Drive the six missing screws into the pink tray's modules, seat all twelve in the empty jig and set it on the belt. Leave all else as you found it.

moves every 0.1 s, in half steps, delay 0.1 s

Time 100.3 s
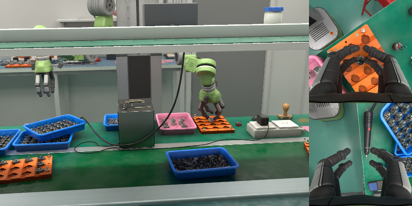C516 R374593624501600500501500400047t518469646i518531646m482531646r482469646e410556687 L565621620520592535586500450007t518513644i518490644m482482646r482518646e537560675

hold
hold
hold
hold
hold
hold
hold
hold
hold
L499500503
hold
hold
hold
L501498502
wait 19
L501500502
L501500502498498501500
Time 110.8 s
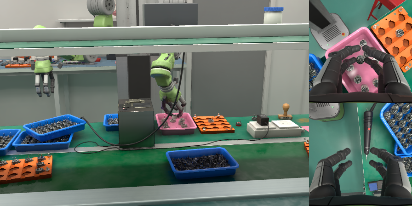C516 R374593624502600500501500400047t518469646i518531646m482531646r482469646e410557687 L523615618527585545587499450003t518511645i518493644m482482647r482518647e518551665

L581498527501414502500
L586498529501406502500
L588498528502402499500
L586498529502404499500
L581498527500410500500
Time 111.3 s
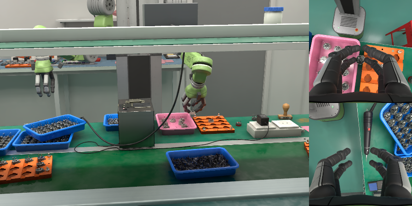C516 R375593624502600500501500400047t518469646i518531646m482531646r482469646e410557687 L543613625485585551596500528003t518511645i518493644m482482647r482518647e538546668

L572500522500420500500
L553512517500444500500
L531524511500466500500
L513530505500484500500
L503528501
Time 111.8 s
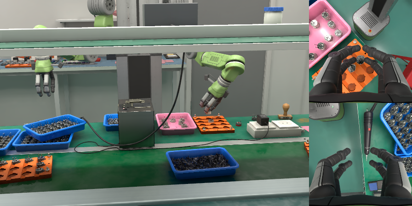C516 R375593625501600500501500400047t518469646i518531646m482531646r482469646e410557687 L559616629457585532560500580003t518511645i518493644m482482647r482518647e551553678

L500516500
hold
hold
hold
hold
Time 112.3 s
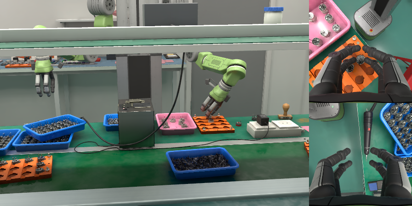C516 R375593624501600500501500400047t518469646i518531646m482531646r482469646e410557687 L560620629457585531559500581003t518511645i518493644m482482647r482518647e552556678

hold
hold
L499500503502500499500
L499502503
L499502503
L499502503e500494496
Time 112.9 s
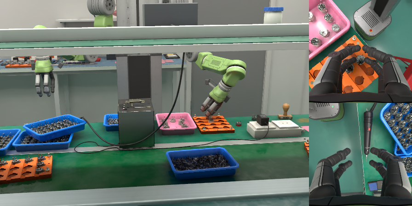C516 R375593624501600500501500400047t518469646i518531646m482531646r482469646e410557687 L559621629457584532559499581003t518511645i518493644m482482647r482518647e552556677

L499502503e500492496
L498502501e500494496
L499502503
L501500502
hold
